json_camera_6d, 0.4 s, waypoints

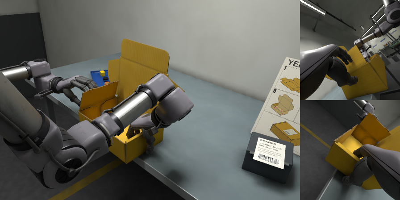R -30 150 785, -5 86 50, -76 -36 55, 47, tips 15 16 125, 23 78 125, 5 78 125, -14 78 121, -35 78 110. L -229 1 889, 75 66 -6, -50 63 59, 48, tips 15 -16 124, 23 -79 125, 5 -80 125, -14 -80 122, -35 -80 110. Base. Camera 1317, 4 -88 -47
{"right": {"position": [-0.030, 0.150, 0.785], "rotation": [-0.653, 0.348, -0.673, -0.756, -0.363, 0.545], "gripper": 0.047, "thumb": [0.015, 0.016, 0.125], "index": [0.023, 0.078, 0.125], "middle": [0.005, 0.078, 0.125], "ring": [-0.014, 0.078, 0.121], "little": [-0.035, 0.078, 0.110]}, "left": {"position": [-0.229, 0.001, 0.889], "rotation": [-0.426, 0.414, -0.804, -0.504, 0.629, 0.591], "gripper": 0.048, "thumb": [0.015, -0.016, 0.124], "index": [0.023, -0.079, 0.125], "middle": [0.005, -0.080, 0.125], "ring": [-0.014, -0.080, 0.122], "little": [-0.035, -0.080, 0.110]}, "base": [0.000, 0.000, 0.000]}

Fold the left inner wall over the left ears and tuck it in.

{"right": {"position": [-0.031, 0.165, 0.790], "rotation": [-0.661, 0.346, -0.666, -0.750, -0.344, 0.565], "gripper": 0.047, "thumb": [0.017, 0.018, 0.124], "index": [0.023, 0.079, 0.126], "middle": [0.005, 0.080, 0.126], "ring": [-0.013, 0.078, 0.121], "little": [-0.035, 0.078, 0.110]}, "left": {"position": [-0.201, 0.023, 0.889], "rotation": [-0.579, 0.362, -0.730, -0.608, 0.405, 0.683], "gripper": 0.050, "thumb": [0.015, -0.014, 0.124], "index": [0.023, -0.079, 0.125], "middle": [0.005, -0.079, 0.125], "ring": [-0.014, -0.079, 0.122], "little": [-0.035, -0.080, 0.110]}, "base": [0.000, 0.000, 0.000]}
